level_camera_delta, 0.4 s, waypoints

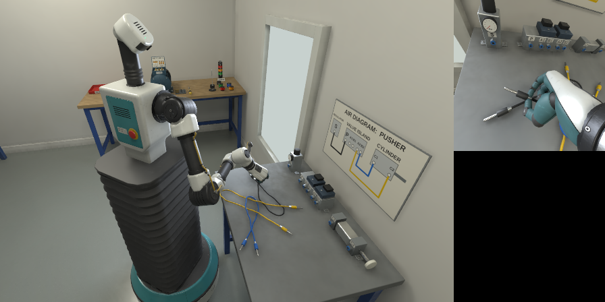R 172 847 1002, 1 94 35, 95 10 -31, 0, tips 18 34 107, 19 54 108, 7 45 63, -10 42 56, -22 42 51. Base. Camera 892, 0 55 83, 100 1 0

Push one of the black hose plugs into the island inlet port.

R524500490498535505501t500506497i501494497m500500500r500499501l500500500 B500500500
